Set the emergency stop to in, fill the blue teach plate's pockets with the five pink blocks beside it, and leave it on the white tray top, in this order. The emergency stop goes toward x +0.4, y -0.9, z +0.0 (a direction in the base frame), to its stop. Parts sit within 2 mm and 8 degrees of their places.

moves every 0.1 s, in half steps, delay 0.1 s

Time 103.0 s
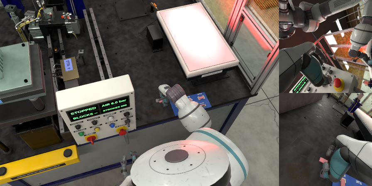C557 R530849465496600495479505598011t524537632i526583635m509554591e609835362 L482807358492486599435576505050t521477653i530407654m506407654e475827194

R528484489482506554500t500497501i500499501m500500503
R532488488483508563500t500498500m500501503
R532492488483508563500t500497501m500501504e486520427
R531496489484508560500
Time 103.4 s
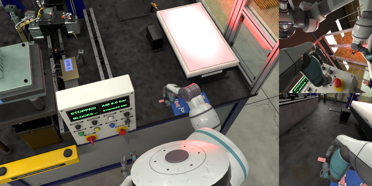C557 R534845463459590485481508598011t524536633i526581635m509554592e610837352 L482807358492486599435576505050t521477653i530407654m506407654e475827194

R523498492487506549500
R515500494489504534500
R507500496495502519500
hold
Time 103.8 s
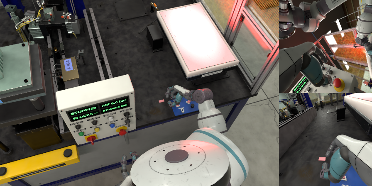C557 R537843461434572480481510598013t524535633i526581635m509554593e606839342 L482807358492486599435576505050t521477653i530407654m506407654e475827194

hold
hold
R490506506
R478514510500502500500
R464524518
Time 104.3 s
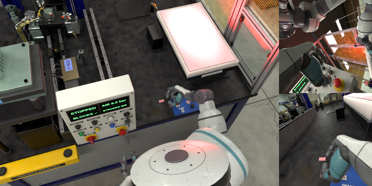C557 R537843461432571480482510598013t524535633i526581635m509554593e605840341 L482807358492486599435576505050t521477653i530407654m506407654e475827194

R456530520500504500500
R463528519
R476526511
R491520505
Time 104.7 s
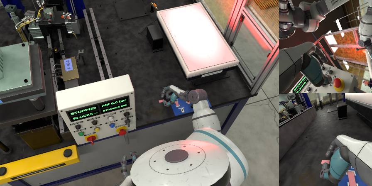C557 R529849465432571481483510598013t524535633i526581635m509554593e600841343 L482807358491486599435576505050t521477653i530407654m506407654e475827194

R498514501
hold
hold
hold
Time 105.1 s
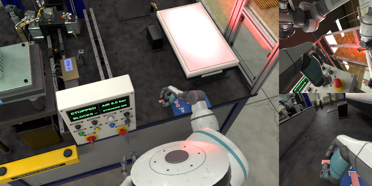C557 R528851466432571482484509598013t524535633i526581635m509554593e599842343 L482807357492486599435576505050t521477653i530407654m506407654e475827194

hold
Rt500504500i500497500
Rt500505500i501495500
hold
Ri501495500
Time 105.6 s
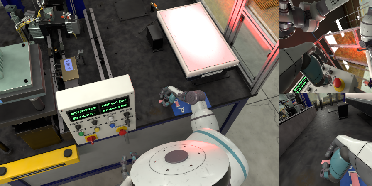C557 R528851466432571482484509598010t524536633i526580635m509554593e599842343 L482807357492486599435576505050t521477653i530407654m506407654e475827194

Ri500495500
Rt500501500i500495500
Rt500503500i501495500
Rt500504500i501495500
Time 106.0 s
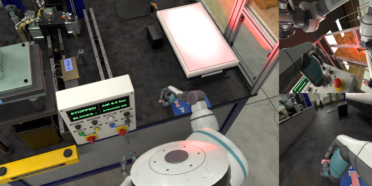C557 R528851466432572483484509598003t524540633i527573635m509554593e599842343 L482807357492486599435576505050t521477653i530407654m506407654e475827194

Rt500500499i500499500
Rt500502498i500498498m500500499
Rt500503498i500497498m500499496
hold
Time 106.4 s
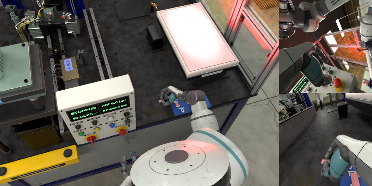C557 R528851466432571482484509598002t524540633i527571636m509554593e599842343 L482807357492486599435576505050t521477653i530407654m506407654e475827194

Rt501505498i501496498m500500496
R499502498m500500496
R499496498m500500496
R499486498m500500496
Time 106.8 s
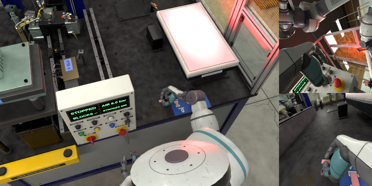C557 R528851466432571482484509598002t524540633i527571636m508554588e599842343 L482807358492486599435576505050t521477653i530407654m506407654e475827194

R500472500t500504499m500500496
R500460500t500503499i500497499e499498514
R500458500m500500499e499498514
R500466500m500500501e501498513
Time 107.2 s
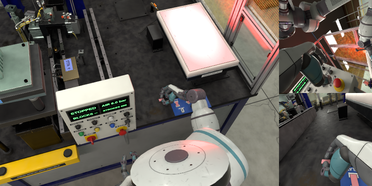C557 R528846466432571482484510598002t524540634i527571636m508554583e599842345 L482807358492486599435576505050t521477653i530407654m506407654e475827194

R502480499
R502492499
hold
hold
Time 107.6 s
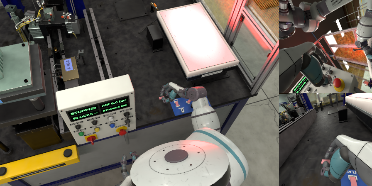C557 R528841465432571482484510598002t524540634i527571636m508554584e600841346 L482807358492486599435576505050t521477653i530407654m506407654e475827194

hold
R508500498500500493500
R518498492505500485500
R535492485511502471500
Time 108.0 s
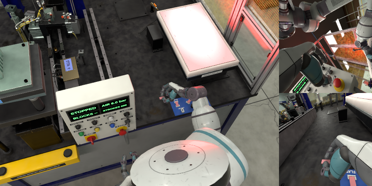C557 R529841465434573482484510598002t524540634i527571636m508554584e600841347 L482807358492486599435576505050t521477653i530407654m506407654e475827194

R549490477516502459500
R558488472520502447500
R560490468521504440500
R556490468522504437500
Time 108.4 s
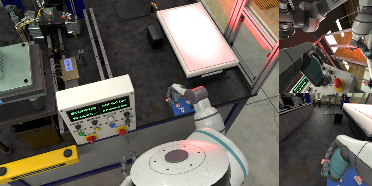C557 R540840461459591493488502599002t524540634i527571636m508554584e610838344 L482807358492486599435576505050t521477653i530407654m506407654e475827194

R548490468522504437500t501504498
R540494470520502438500t501505498i501496498m500501499
R534494471520502438500m500501498
R529498470522502437500m500501497
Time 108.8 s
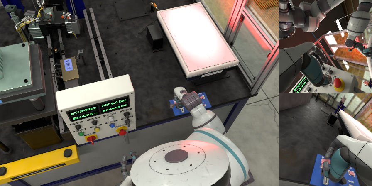C557 R552839455500600507490493599002t524540634i527571636m508555584e620833343 L482807358492486599435576505050t521477653i530407654m506407654e475827194

R523498471522504437500
R516500472521504435500
R511500475520504438500
R506506478517504444500
